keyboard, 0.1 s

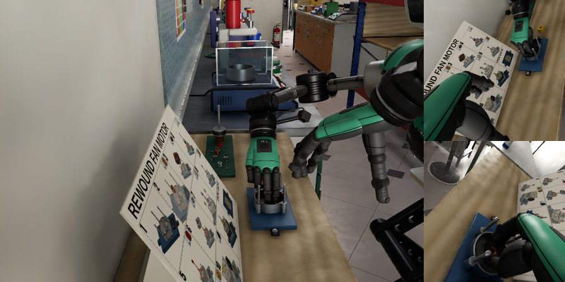R 125 464 761, 2 100 -7, -10 -6 -99, 8, tips 16 34 124, 25 56 126, 6 58 125, -10 43 56, -22 42 51. L 183 269 476, -1 100 1, 69 1 -72, 96, tips 15 12 123, 21 -106 124, 4 -106 125, -13 -107 122, -28 -104 102. Base. Camera 1363, -1 39 92, 100 3 0

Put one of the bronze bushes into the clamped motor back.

R> z2 index 0 1 0 middle 0 2 0
